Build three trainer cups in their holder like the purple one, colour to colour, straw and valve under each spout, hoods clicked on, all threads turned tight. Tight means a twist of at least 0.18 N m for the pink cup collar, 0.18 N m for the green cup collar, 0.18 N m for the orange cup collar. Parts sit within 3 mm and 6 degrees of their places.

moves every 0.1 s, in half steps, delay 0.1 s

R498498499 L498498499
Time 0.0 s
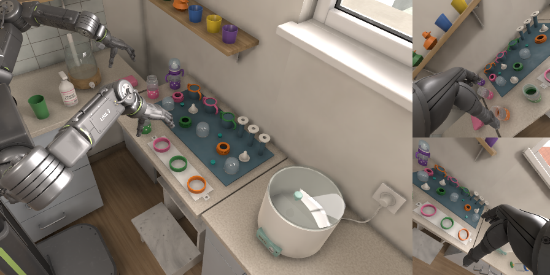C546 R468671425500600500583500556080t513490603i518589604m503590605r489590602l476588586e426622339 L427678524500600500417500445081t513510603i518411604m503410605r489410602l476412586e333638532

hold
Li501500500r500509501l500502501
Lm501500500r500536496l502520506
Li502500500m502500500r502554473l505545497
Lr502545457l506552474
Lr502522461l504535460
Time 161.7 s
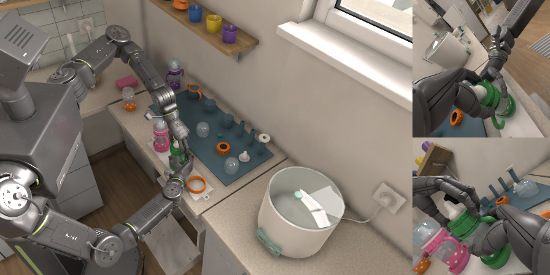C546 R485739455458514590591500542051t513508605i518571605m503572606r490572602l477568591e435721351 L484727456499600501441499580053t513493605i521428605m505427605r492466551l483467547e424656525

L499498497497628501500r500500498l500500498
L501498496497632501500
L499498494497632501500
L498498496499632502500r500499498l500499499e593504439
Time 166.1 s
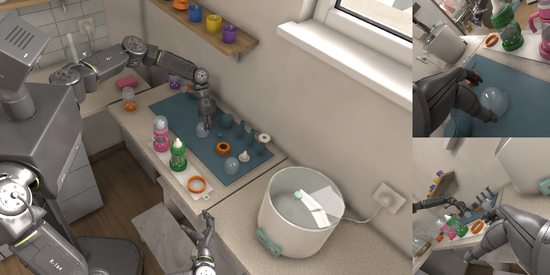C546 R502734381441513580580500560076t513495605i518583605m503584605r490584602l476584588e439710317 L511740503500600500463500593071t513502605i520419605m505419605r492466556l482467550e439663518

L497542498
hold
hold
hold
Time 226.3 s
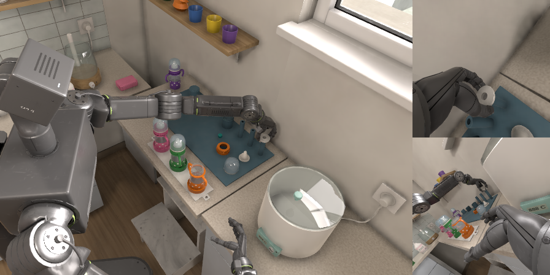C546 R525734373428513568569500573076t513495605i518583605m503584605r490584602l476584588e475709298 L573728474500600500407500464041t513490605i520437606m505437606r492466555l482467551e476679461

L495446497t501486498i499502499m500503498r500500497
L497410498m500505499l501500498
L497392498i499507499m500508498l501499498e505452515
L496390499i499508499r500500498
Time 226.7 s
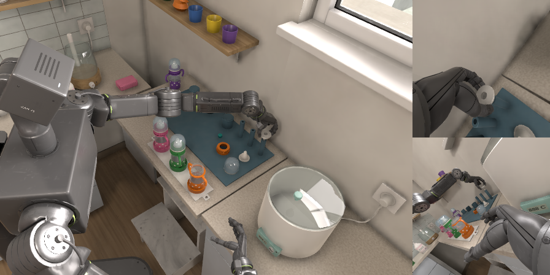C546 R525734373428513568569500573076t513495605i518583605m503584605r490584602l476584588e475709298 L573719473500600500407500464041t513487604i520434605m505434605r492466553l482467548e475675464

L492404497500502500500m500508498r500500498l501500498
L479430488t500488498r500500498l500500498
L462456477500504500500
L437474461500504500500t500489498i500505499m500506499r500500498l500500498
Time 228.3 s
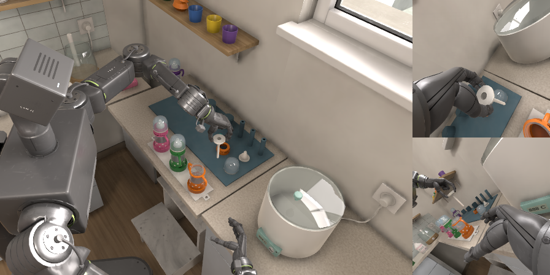C546 R525734373428513568569500573076t513495605i518583605m503584605r490584602l476584588e475709298 L520699441502600501403502475040t513488604i520436605m505436605r492464547l482465542e447654493

L419504452e498458496
L447524468499504504500e506472494
L470546480e513484492
L487576491e518502490
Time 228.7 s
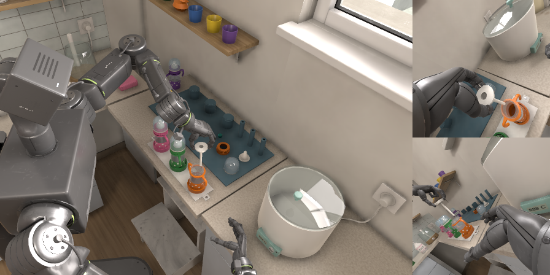C546 R525734373428513568569500573076t513495605i518583605m503584605r490584602l476584588e475708299 L506700432501600500402501479040t513488604i520436605m505436605r492464547l482465542e445647493

L495596497e523518491
L496598499
L496588499
L496558499t502487498r499499500
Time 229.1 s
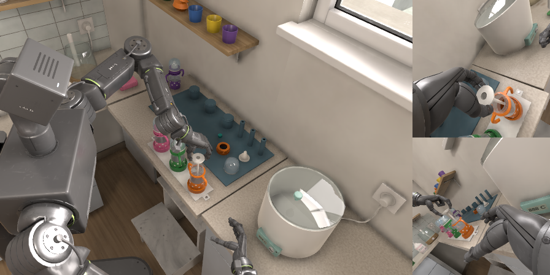C546 R525734373428513568569500573076t513495605i518583605m503584605r490584602l476584588e475708299 L504716431499600500402499479040t513488604i520436605m505436605r492464547l482465542e450651491

L497528498
L498506499
hold
hold
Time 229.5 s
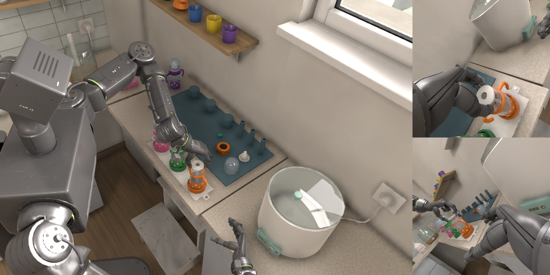C546 R525734373428513568569500573076t513495605i518583605m503584605r490584602l476584588e475708299 L504722431499600500402499479040t514488604i520436605m505436605r491464547l482465542e450653491

hold
hold
Lt500487498
L500500500
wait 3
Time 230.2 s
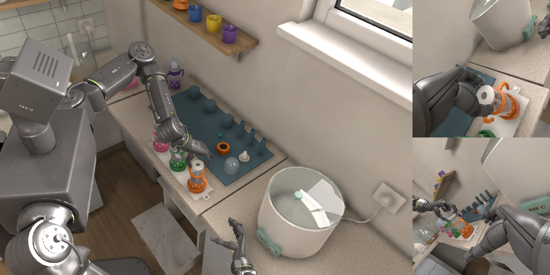C546 R525734373428513568569500573076t513495605i518583605m503584605r490584602l476584588e475708299 L505722431499600500402499479040t514488604i520436605m505436605r491464547l482465542e450653491

L496504499
L496510499
L496516499
L497518501t499487498
hold
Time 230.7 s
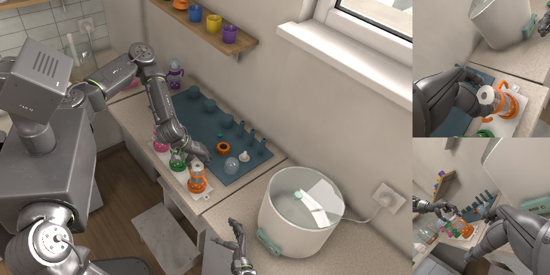C546 R525734373428513568569500573076t513495605i518583605m503584605r490584602l476584588e475708299 L504724431499600500402499479040t514488604i520436605m505436605r491464547l482465542e450654491

hold
L498502499
L497500498
hold
Lt500491499i499504500m500505499
L498500499500502500500t500497500i500501500m500502500
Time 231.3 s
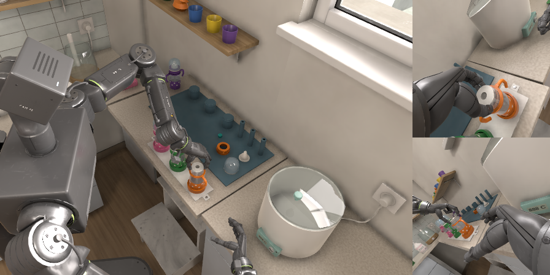C546 R525734373428513568569500573076t513495605i518583605m503584605r490584602l476584588e475708299 L504725431500600500402499479040t512488604i520436605m505436605r491464547l482465542e451655491

Lt500501500i500499500m500499500
Lt500501500i500499500m500499500
Lt500502500i500498500m500498500
Lt500502500i500498500m500498500
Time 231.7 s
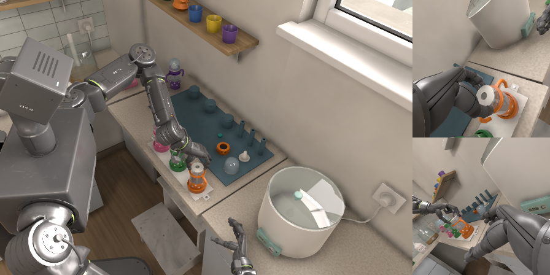C546 R525734373428513568569500573076t513495605i518583605m503584605r490584602l476584588e475708299 L504726431499600500402499480043t512489604i520434605m505434606r491464547l482465542e451655491

L499494502501502498500t500505500i500494500m500493500r500501501l500500501
L499478504t500505500i500494500m500493500l501502502
L504462512500504500500r500502505l500501503
L511466531500506500500r500501504l501502505
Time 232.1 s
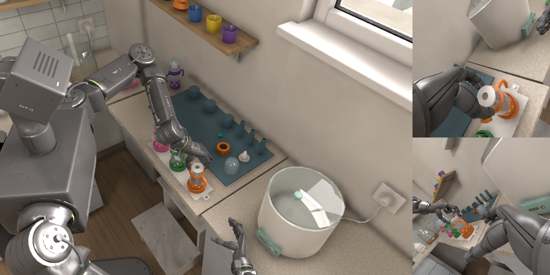C546 R525734373428513568569500573076t513495605i518583605m503584605r490584602l476584588e475708299 L504724431500600500402500481054t512494604i520428605m505427606r491465548l482466544e449654492

L520484554500508500500e457488522
L531510583500508500500r500500504l500500503e447498525
L540528606498510499500r500501504l500500502e443508525
L546538619498512499500r500501503e447510522
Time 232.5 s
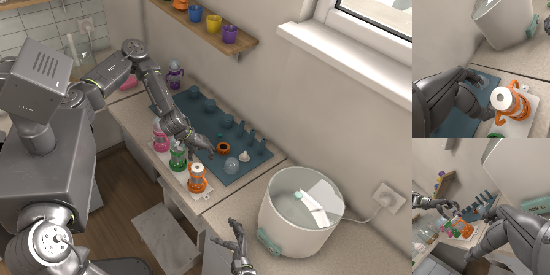C546 R525734373428513568569500573076t513495605i518583605m503584605r490584602l476584588e475709299 L508722441499600500401499486056t512495604i520427605m505426606r491466553l482467548e440653496

L547542625499512497500e457518517
L548544627501512498500l501500501e475520510
L548546627501512498500
L548546627501514498500
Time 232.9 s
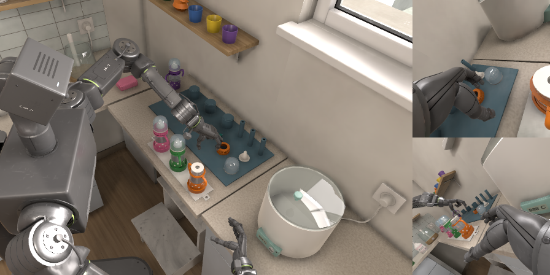C546 R525734373428513568569500573076t513495605i518583605m503584605r490584602l476584588e475708299 L516729460500600499400500492057t512495604i520427605m505426606r491467555l482467549e435655498

L549546626501514498500e519514493
L549546626501512498500e529518488
L548544620501512498500
L539546600501510498500
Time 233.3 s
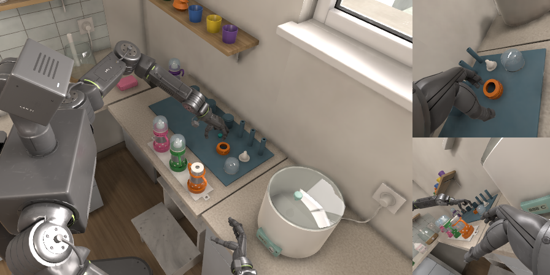C546 R525734373428513568569500573076t513495605i518583605m503584605r490584602l476584588e475709298 L524737482499600499400499501057t512496604i520427605m505426606r491467555l482467550e436657498

L530546575502508497500
L517534543
hold
L502506501
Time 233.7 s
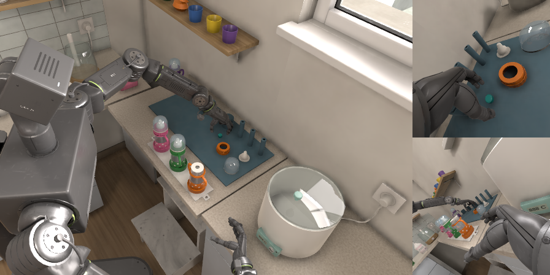C546 R525734373428513568569500573076t513495605i518583605m503584605r490584602l476584588e475708298 L530745497500600499400500506057t512496604i520427605m505426606r491467555l482467550e442663495

L498500496
hold
hold
hold
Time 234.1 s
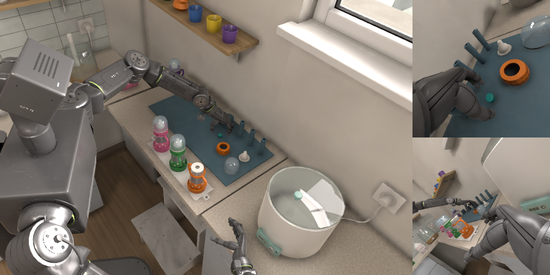C546 R525734373428513568569500573076t513495605i518583605m503584605r490584602l476584588e475708298 L530746498500600500400500506057t512496604i520427605m505426606r491467555l482467550e443664495

L498498496
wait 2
L499514494t500496500i499503500m500503500
L499530494t500491500i499509500m500508500
L499530494t500487500i500511500m500512500
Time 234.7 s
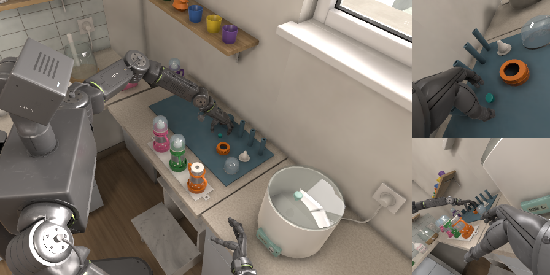C546 R525734373428513568569500573076t513495605i518583605m503584605r490584602l476584588e475708299 L530747497500600500400500506054t512494604i520429605m505427606r491467555l482467550e444665494

L499516494500502500500t500496500i500502500m500502499
Lt501492499i500503500m500503499r500499498l500500499
L497498498t500499500i500503500m500503500r500500501l500500501
Li500502500m500502500r500500501
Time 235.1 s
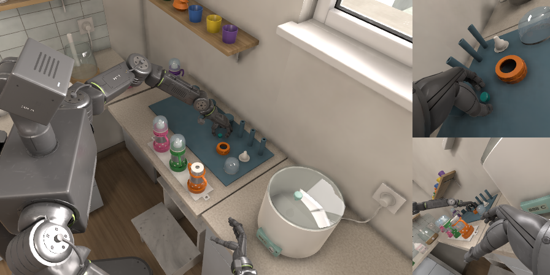C546 R525734373428513568569500573076t513495605i518583605m503584605r490584602l476584588e475708299 L530750497500600500400500506039t513486604i520435605m505434605r491466555l482467550e444667494

Lt500495500i500504500m500504500r501500500l500500499
Lt500496500i500504500m500503500r501500500l501500500
L499498497500498500500t500491500i500509500m500509500r500499500l501500500
Lt500490500i500511500m500512500r500500501l500500501
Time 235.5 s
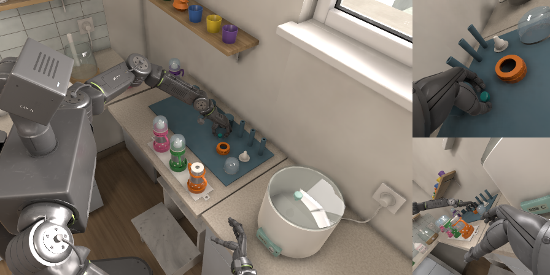C546 R525734373428513568569500573076t513495605i518583605m503584605r490584602l476584588e475708299 L530750497500600500400500507030t513481604i520440605m505438605r492466555l482467549e444667494

L498496496500498500500t500497500i500504500m500504500
L497496498t500495499i500503499m500502499r500500499l500500499
Lt501492497i499503498m500502498r500500497l500500498
L497494498t501492498l501500498
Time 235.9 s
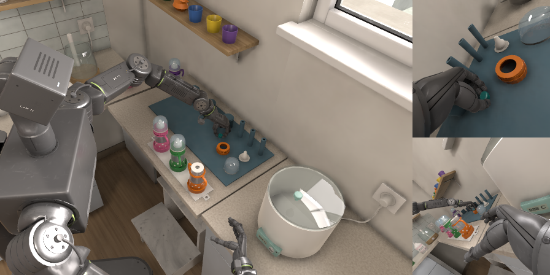C546 R525734373428513568569500573076t513495605i518583605m503584605r490584602l476584588e475708299 L530750497500600500400500505016t513475604i520447605m505446605r492466555l482467550e444666494

L496476495t500496499i499503499l501500498
L494456487m500502500r500500498l500500498
L487442470r500500498l500500498
L479442448i500502500r500500498l500500498
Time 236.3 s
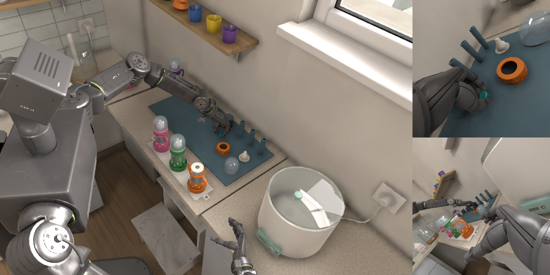C546 R525734373428513568569500573076t513495605i518583605m503584605r490584602l476584588e475708299 L530747497500600500400500505015t513474604i520447605m505446604r492466553l483467547e443664494

L467446423t500495499i500503500r500500498
L461450403m500503499r500500498l500499498
L456452389t501494498i499504499
L453452385r499499498
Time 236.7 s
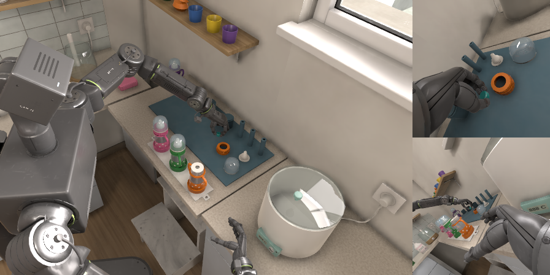C546 R525734373428513568569500573076t513495605i518583605m503584605r490584602l476584588e475708299 L525737484500600500400500505015t512474604i520448605m505446605r492466550l482466545e436658498

L452452384t501492498m500504498l500499499
L452452384i500504499l500499499
L452452384r500499499l500499499
L453452383
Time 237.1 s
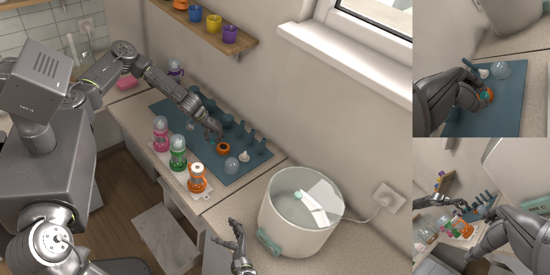C546 R525734373428513568569500573076t513495605i518583605m503584605r490584602l476584588e475708299 L518730467500600500400500505014t513474604i520448605m505447605r491465548l482465544e432657499

L453452383499502502500
L453452385
L456458392m500504499r500499499l500500499e538488487
L460468401e548488481
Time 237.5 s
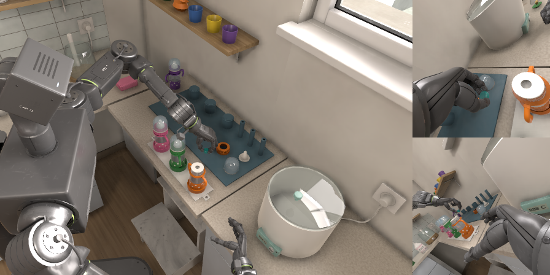C546 R525734373428513568569500573076t513495605i518583605m503584605r490584602l476584588e475708299 L511722447500600500400500506014t513473604i520448605m505446605r492465548l482465543e434656498

L466488418e549490480
L473504436e543500483
L482510462
hold
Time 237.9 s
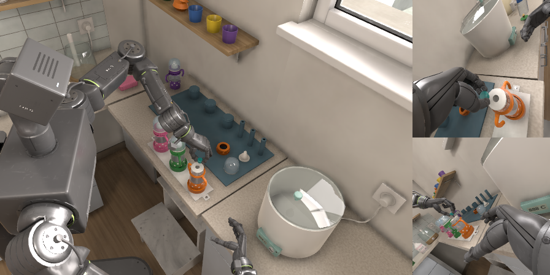C546 R525734373428513568569500573076t513495605i518583605m503584605r490584602l476584588e475708299 L505719432500600500400500506014t513473604i520448605m505446605r492464547l482465542e442655496

hold
hold
hold
hold
hold
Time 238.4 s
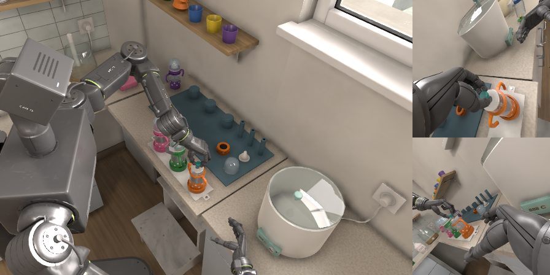C546 R525734373428513568569500573076t513495605i518583605m503584605r490584602l476584588e475708299 L504720430500600500400500506014t513473604i520448605m505446605r492464547l482465542e443655495

L499500502
hold
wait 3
L495506497
L492512497
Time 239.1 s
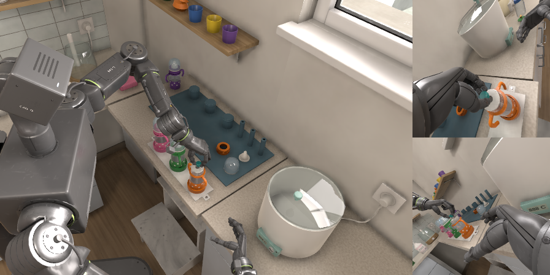C546 R525734373428513568569500573076t513495605i518583605m503584605r490584602l476584588e475708299 L504720431500600500400500506014t513473604i520448605m505446605r492464547l482465542e443655495

L492518497
L496518499
L496514499
hold
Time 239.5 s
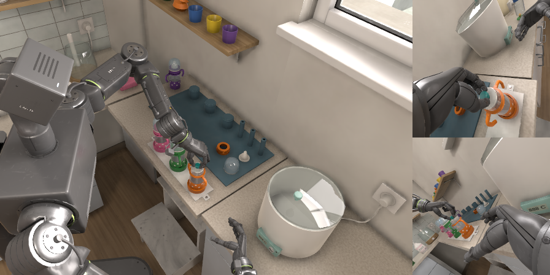C546 R525734373428513568569500573076t513495605i518583605m503584605r490584602l476584588e475708299 L504723430500600500400500506014t513473604i520448605m505446605r492464547l482465542e443657495

hold
L498500499
hold
Lt501495499i499503499m500503499
L498500499500502500500t500498500i500501500m500501500
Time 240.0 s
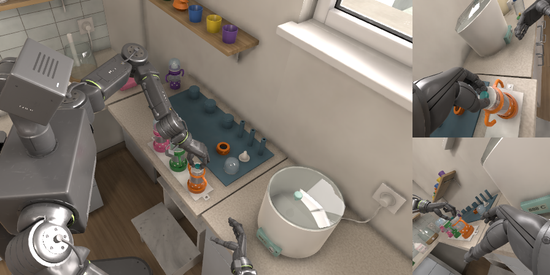C546 R525734373428513568569500573076t513495605i518583605m503584605r490584602l476584588e475708299 L504723430500600500400500506014t513473604i520448605m505446605r492464547l482465542e443657495

Lt500501500i500499500m500499500
Lt500501500i500498500m500498500
Lt500502500i500497500m500498500
Lt500502500i500497500m500497500
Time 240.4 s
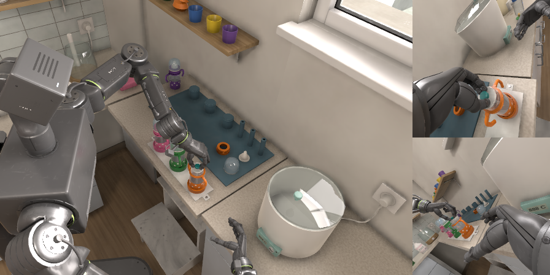C546 R525734373428513568569500573076t513495605i518583605m503584605r490584602l476584588e475708299 L504723430500600500400500507017t513475604i520447605m505445605r492464547l482465542e443657495

L498496499t500506500i500492500m500494500r500501501l500500501
L502480501t500514500i500485500m500487500
L507464504t500515500i500485500m500488500r500502505l500501503
L521464516t500509500i500492500m500493500r500501504l501502505
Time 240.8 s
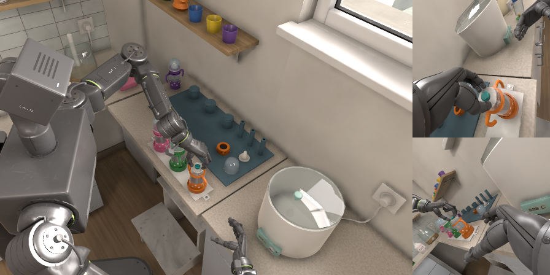C546 R525734373428513568569500573076t513495605i518583605m503584605r490584602l476584588e475708299 L504721431500600500400500507040t513486604i520434605m505434605r492465549l481465544e443656495

L536480526t500503500i500499500m500499500l500501504
L559502541r500500502l500500502
L576520552l500500501
L588532563r500500502l500500501e523502487
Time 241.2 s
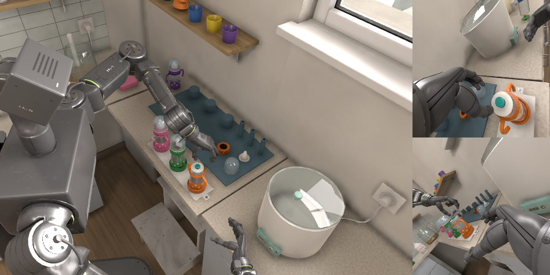C546 R525734373428513568569500573076t513495605i518583605m503584605r490584602l476584588e475708299 L511719436499600500400499507044t513489604i520432605m505433605r492466552l482466547e442655495

L596536568e532502485
L600536573r500500502l500500501e541502477
L601538572r500500502e546506473
L601538572l501501502e553510468
